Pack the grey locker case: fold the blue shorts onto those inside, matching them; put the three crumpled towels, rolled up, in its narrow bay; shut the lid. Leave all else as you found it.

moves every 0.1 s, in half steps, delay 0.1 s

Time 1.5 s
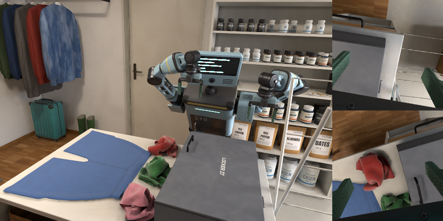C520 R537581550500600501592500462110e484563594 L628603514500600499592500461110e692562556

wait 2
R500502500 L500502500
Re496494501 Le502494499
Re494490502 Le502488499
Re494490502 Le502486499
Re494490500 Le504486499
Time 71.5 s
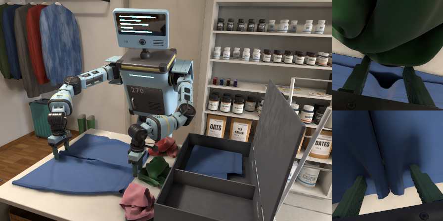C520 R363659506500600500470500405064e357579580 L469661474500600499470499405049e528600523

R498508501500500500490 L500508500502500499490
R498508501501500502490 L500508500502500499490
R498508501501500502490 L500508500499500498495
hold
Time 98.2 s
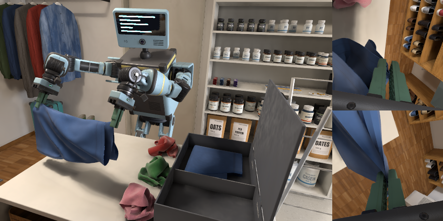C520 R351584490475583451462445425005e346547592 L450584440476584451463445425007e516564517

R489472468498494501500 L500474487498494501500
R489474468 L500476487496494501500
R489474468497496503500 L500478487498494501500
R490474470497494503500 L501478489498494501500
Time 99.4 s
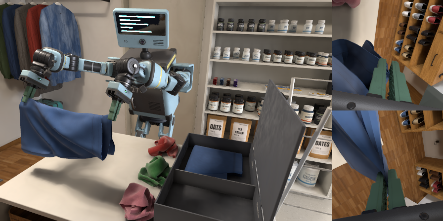C520 R347574477478582447468442425005e355545583 L450575435479582447469443424007e510556518

L502500499
hold
hold
hold
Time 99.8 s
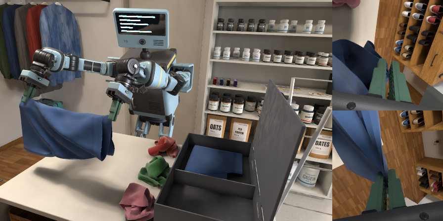C520 R347574477478582447468442425005e355545583 L450576435478582447469443424007e510556518

hold
hold
hold
hold
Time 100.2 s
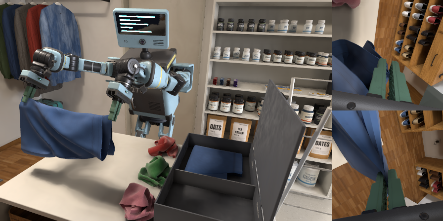C520 R347574477478582447468442425005e355545583 L450576435478582447469443424007e510557518

hold
hold
R498516501 L500516500
R498534501 L498532501
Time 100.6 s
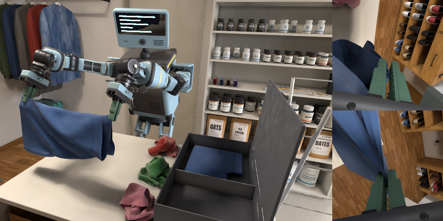C520 R347574477478582447468442425005e355545583 L450576435478582447469443424007e510556518

R499542503 L498540501
R499540503 L499536503
R499538504 L499536504
R499538504 L499538504
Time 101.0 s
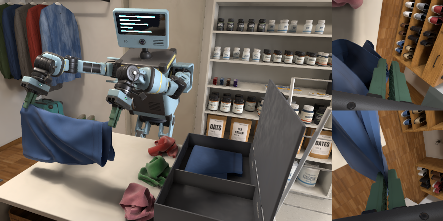C520 R347582477478582447468442425005e353549584 L449583435478582447469443424007e512562517

R499538504 L499536503
R499538504 L499534504
R500536506502498499500 L500532506e513516496
R501532510e489506512 L501532510
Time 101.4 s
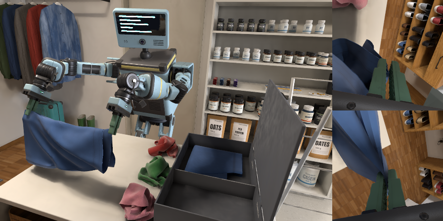C520 R346591478478582447468442425005e351553585 L449591436478582447469442424007e514567517

R504532520500500500500 L504530518
R508528531 L507528527
R511530541500502500500 L509528535
R515526546 L511526541
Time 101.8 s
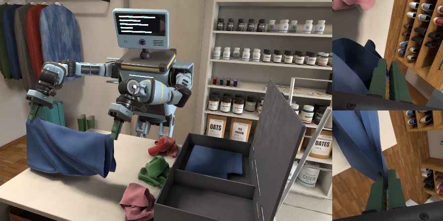C520 R347598482478582447469443424005e347555588 L450598440478582447469442424007e520572516

R516522548 L514522542502502499500
R515516546 L513516540
R515512546 L513510540
R516510548500502500500 L514510544
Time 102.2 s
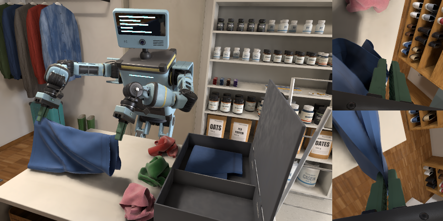C520 R350603492478582447468443425005e341556596 L452603449478582447468443424007e528578516

R516508548 L517508545500502500500
R517506547 L517506545
R517506545 L516508543
R517508545 L514508544
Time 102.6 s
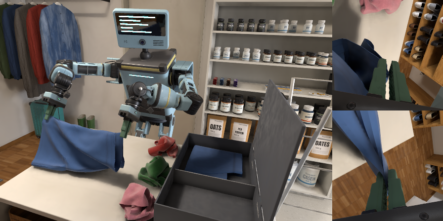C520 R354605502477582447468442425005e337556604 L456604458477582447468442425007e536582517

R514510544e488498527 L514508542
R514510542e488498527 L513510540
R514512537e491502524 L514514537e525506505
R514516535 L513516534
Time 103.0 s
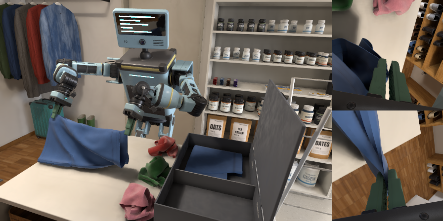C520 R357607512477582447468442425005e334556610 L458606468477582447468442425007e541585519

R513514534 L511514532
R511522534 L511522532
R510520530 L510520530
R509518529 L512520530
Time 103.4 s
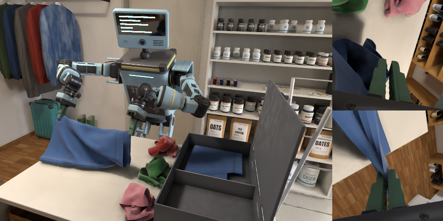C520 R360611519477582447468443425005e332558615 L461610475477582447468442425007e546587520

R510520530 L511522528
R509520529 L509520527
R505512515 L506512517
R501504504
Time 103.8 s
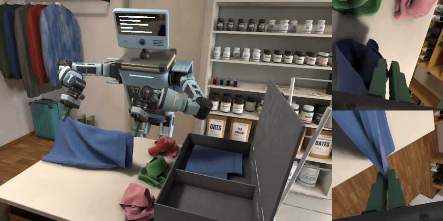C520 R362615526477582448468443425005e331560618 L463615481477582447468442425007e550590522

hold
hold
hold
hold
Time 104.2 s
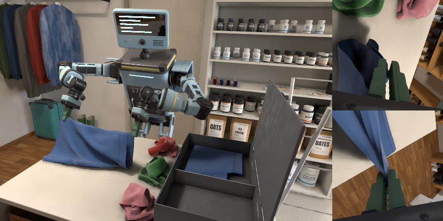C520 R362616526477582448468443425005e331561618 L464615482477582447468443425007e550590522

hold
L498498501
hold
hold
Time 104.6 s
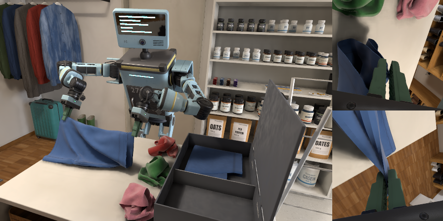C520 R362616526477582448468443425005e331561618 L463615482477582447468443425007e550590522

hold
hold
hold
hold
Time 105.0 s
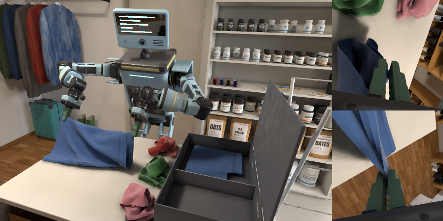C520 R362616526477582448468443425005e331561618 L463615482477582447468443425007e550590522

hold
hold
hold
R500506506 L502516506499500498500
R502514512 L503530510
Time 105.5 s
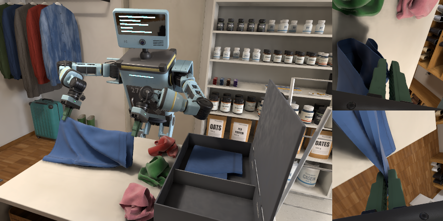C520 R362616526477582448468443425005e331561618 L463615482477582447468442425007e550590522

R502520514 L504536513
R503518516 L504532513
R504518518499500498500 L505530515
R504516518 L506524517
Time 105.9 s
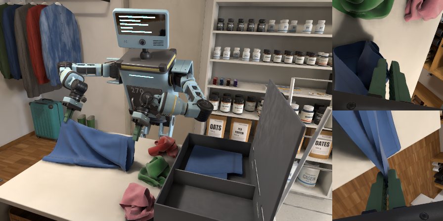C520 R363620529477582448468443425005e330562620 L464623485477582447467443425007e551594523

R505518522e497500511 L507520523502500499500
R506518525502500499500 L509516527
R507516527 L510512530501498497500
R511518532504498499500 L512512536503498497500
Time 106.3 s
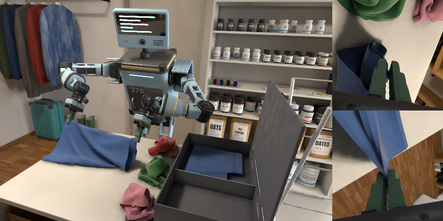C520 R364624534478582448467443424005e329563623 L466627490478582448467443424007e553596525

R511516534 L513510540504498499500
R512516536502498499500 L514510544
R513518540504498499500 L515510546504498499500
R513518540 L515510546
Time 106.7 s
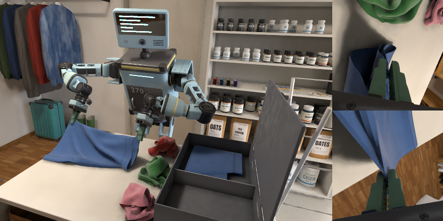C520 R367628542479584449468445423005e329565627 L469629499479584449468445423007e556598527

R512520536502498499500 L517512545503498497500
R511520534504498499500 L517514545503498497500
R511522532506498498500 L514516542504496499500
R511524532506498498500 L513520540506496498500
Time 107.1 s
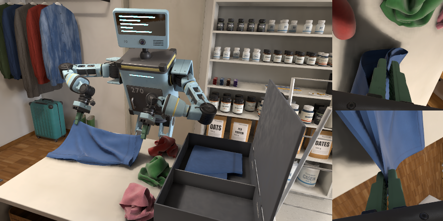C520 R369633550480585451468447421005e328567631 L472632509481585451468447421007e558600529

R510526530505496496500 L513524540505498496500e506508506
R509524529505496496500 L515524539505498496500e506508506
R509524527504498499500 L514524537506496498500e507512508
R509526527504498499500 L512526536
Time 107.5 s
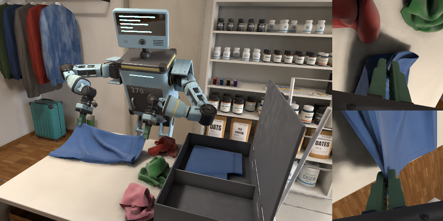C520 R371638556483587454469451418005e328569635 L475637518483587454469451418007e559602530

R508524525506498498500 L511526532504498499500
R507524523506498498500 L511528532506498498500
R507522523504498499500e501500502 L510528530506498498500
R507522523504498499500 L511526526506498498500
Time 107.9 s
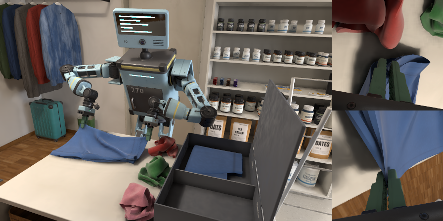C520 R373644561485589457470454416005e328571636 L478643525485589457470454416007e560606533

R506522519504498499500 L510526524
R507524521506498498500 L508528525503500497500
R506522519 L507526523503500497500
R506520519504500499500 L507526521504498499500
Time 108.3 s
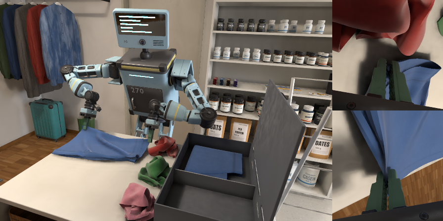C520 R375649566486590459471457415005e328572637 L479649530487590459470457415007e561609535

R506520519504500499500 L506528519504498499500
R506520517504498499500 L508526516504500499500
R503512510 L504516511
hold
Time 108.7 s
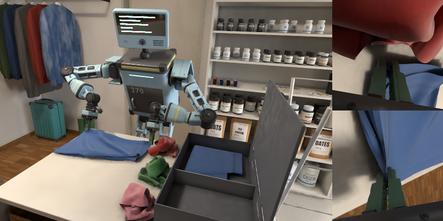C520 R376653569487591461471459413005e328574637 L481655534488591462471460413007e562612538

hold
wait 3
R500502500500500500520 L500500500500500500518
hold
hold
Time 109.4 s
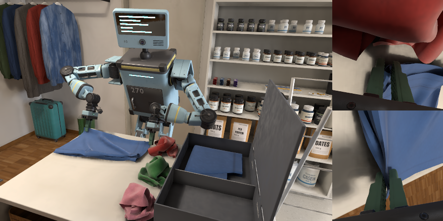C520 R376654569487591461471459413014e328574637 L481655535488591462470460413018e563612538

hold
R501492504504500499504 L501494504504500499504
R503478510513500496500 L504480513512498498500
R506468513520500496504 L506468517518498496503
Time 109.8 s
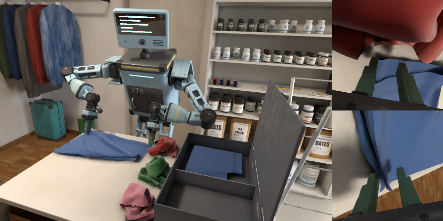C520 R376652570488592464471462412029e328574638 L481654535488592464470462412029e563612538

R507466515523500494500 L505462515520500496500
R504464513523500494505 L504462511520500496505
R502462508520500496500 L503460510518500496500e491474480
R501462504515500495506 L501456502513500496507e491460471
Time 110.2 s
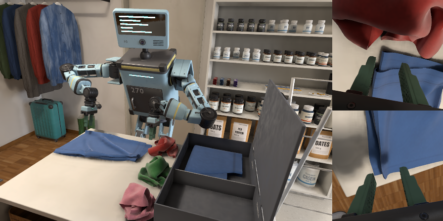C520 R377644573492598479469478407038e328569636 L482646538491597477470476408037e561609535

R497460497511500496500 L499452492511500496500e491452467
R493458492508500498507 L497450484510500497507e491444465
R491456486506500498500 L494448475508500498500e493434465
R487456481506500498507 L491444467508500498507e494424468
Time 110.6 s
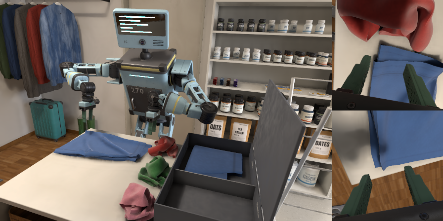C520 R376635572495599487469486406051e327566635 L482635536494599485469484406051e559599528

R486458477508500498500 L492442463508498498500e496426474
R486456475508500498507 L491438459508498498507e491440480
R483456474506500498500 L489440459510500497500e486444482
R481454473506500498507 L487438460510500497507e484442484
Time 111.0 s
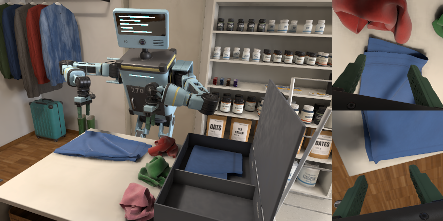C520 R373625567497600492469491405065e328561633 L480622528496599491470490405065e557584522

R479454475506500498500 L488438464508500498500e483438487
R479456475504500499504 L487440468506500498504e486440490
R476460478504500499500 L489442472e485450492
R470460480504502499504 L489442472502500499504e485454494
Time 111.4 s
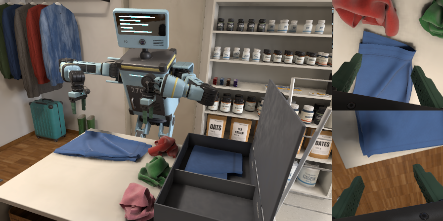C520 R369615562498600496469495405075e328558630 L477609520498600496469496405076e554571519

R467464482 L489446474e486450496
R464464480502500499504 L490446476502500499504e487446498
R463468485 L493448477502500499500e487454500
R463470485502500499503 L493450479502500499503e488456502
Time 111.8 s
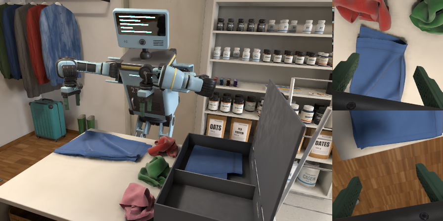C520 R362607557499600498468498405083e329555629 L475597514499600498469498405084e551559519

R461468483502500499500 L491452480502500499500e484450503
R461472485502500499503 L491456480502500499503e489458504
R461474485502500499500 L492454482502500499500e484464503
R469476489 L493462485e487466504
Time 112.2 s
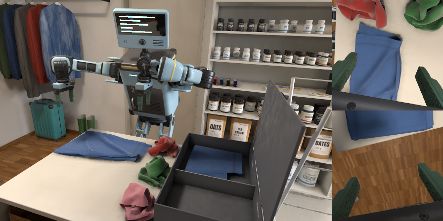C520 R353600554500600499468499405090e329553629 L473586510500600500469500405090e548550519

R484488495 L498484492
L499496498500500500500
hold
L500500500
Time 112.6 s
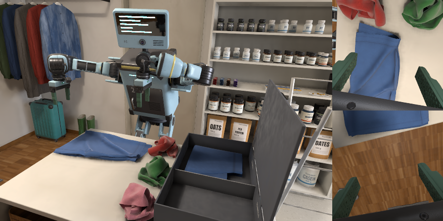C520 R350598553500600500469500405090e329553628 L472583508500600500469500405090e547546520

hold
hold
hold
L500502500
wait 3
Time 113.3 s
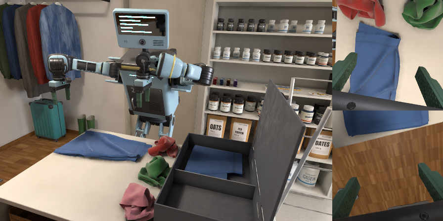C520 R350598553500600499469500405090e329553628 L472583508500600500469500405090e547546520

R520508489500508500500 L501510504499492503500
R538516481500518500500 L501520508497484505500
R548518478498520501500e507494470 L501526510497482505500
R549516477498520501500e508490472 L499526511500482506500
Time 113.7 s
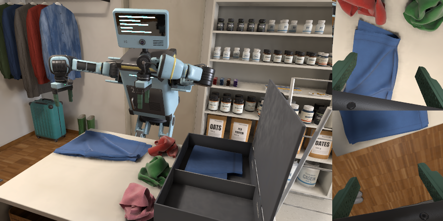C520 R355600550500600499461500408090e330553625 L472586509498600499476498403090e548547520

R548516478497520499500 L500526513500482506500
R548518478497520499500 L500526513497482505500
R551520477498520501500 L500526513497480505500
R553520476498522501497 L500526513498480507497
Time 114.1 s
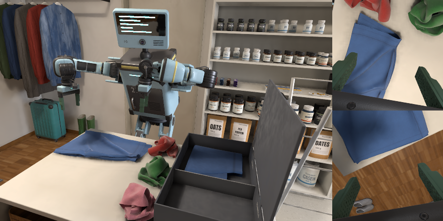C520 R366604546500600498447498415090e332551618 L472592512494600497490496401090e552550520

R553520476497524499497 L499528511498480507500
R555520474497524499500 L500530513498478507500
R556520473497524499500e522496453 L500530513498478507500
R558520472497524499500e526490451 L500530513498478507500
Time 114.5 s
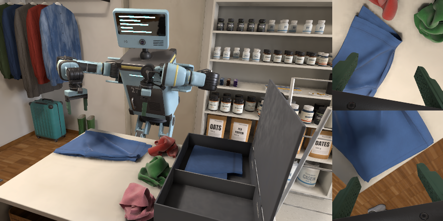C520 R378609540499600497433497426087e335552609 L472598515489599494507495400087e555553520

R560522472496524499500e528496451 L501532515496476508500
R562522471496526501500 L501534515496476508500
R562522471498526501500 L499532515498476507500
R565526472497526499500 L501534515499476509500
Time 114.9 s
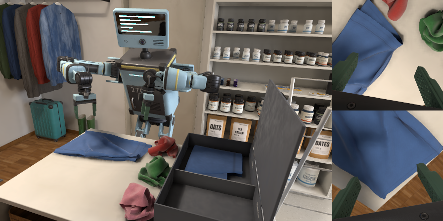C520 R392613534498600495419495441087e342551598 L472605518485598489525493403087e558556521

R564524471496528499500 L500532513497476509500
R564524471497528499497 L501534515496476508497
R564524471497528499500 L501534515496474508500
R565524468497528499500e551504450 L501534515496474508500
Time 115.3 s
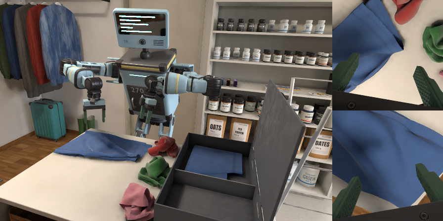C520 R406619527497600494409495459084e350553586 L472612522481597484543494410084e559560521

R566524470496528501500 L501534515498476507500e502514499
R562522471496526501500 L501534515498476507500
R562522471497526499500 L501532515497476509500
R560524472497526499500 L501532515497476509500
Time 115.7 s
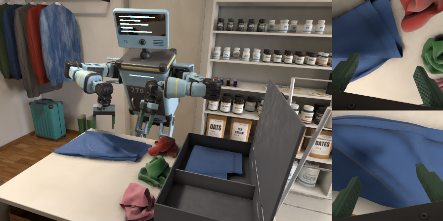C520 R420624521495600492402494479084e362554575 L472620525479595479560495420084e560563521

R562524471496526499500 L502532514496476508500
R558522472496524499500 L502530512498478507497
R557522475498524501500 L500530513498478507497
R555520476498524501497 L502530512497480505500
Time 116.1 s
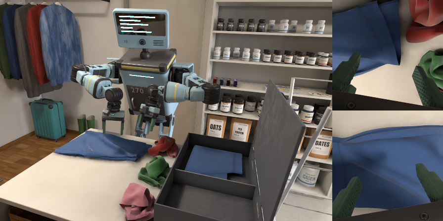C520 R433629515494599491400494499084e375558567 L473626528477594473573498432081e559569521

R553520474497522499500 L502528512497480505500
R551520475497522499500 L502526512496480508500
R549518477498522501500 L500526513496480508500
R549518477498520501500 L501526510497482505500
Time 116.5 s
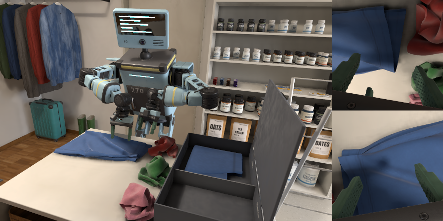C520 R445634509492599492402494517081e388562562 L473632531477592468583501444081e558575521

R548518478497520499500 L501526510497482505500e489520499
R546518479496520499500 L501524510497482505500e489520499
R546518479496520501500 L501524510498482507500e490524501
R542518482498518501500 L504524511497484505500
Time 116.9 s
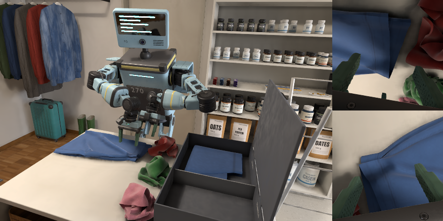C520 R456638505491599491405494532081e401566559 L473638533478590463590504457081e555580521

R526508489 L502512508499490503500
R509502495 L499502503
hold
hold
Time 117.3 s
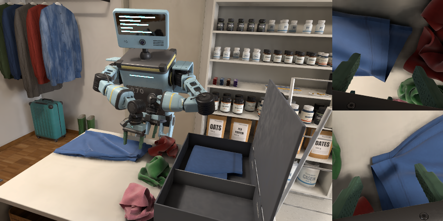C520 R460639503490599491408494538081e409568558 L473640534479590461592505462081e554583521

R501514502 L500516500
R502530506 L502532499
R502542508500502500500 L501540502
R504542505 L500540500
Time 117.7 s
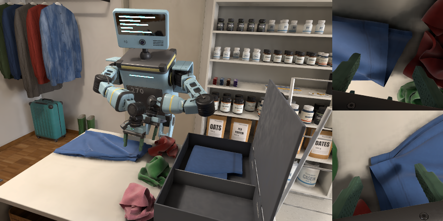C520 R460644503490599491408494538081e409570558 L474645534479590461592505462081e554585522

R504544507 L500544500
R504544507 L503544501e500518506
R502540508 L501540502
R502532506 L500534500
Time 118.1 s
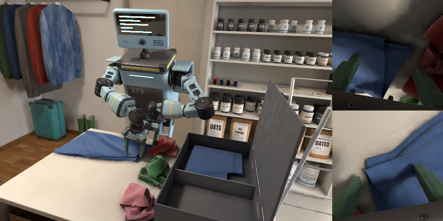C520 R461653505490599491408494538081e411576559 L474654534479590461592505462081e554590523

R501520504 L500520500
hold
hold
hold
R499502498 L500502500
